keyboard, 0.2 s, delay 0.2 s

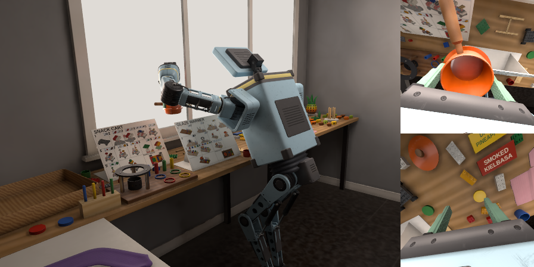R 329 414 2228, 0 100 0, 89 0 46, 76. L -171 218 1740, 0 100 0, 79 0 61, 98. Base. Camera 584, -1 22 97, 100 4 0

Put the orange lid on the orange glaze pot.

L> x6 B 13 21 -0.1
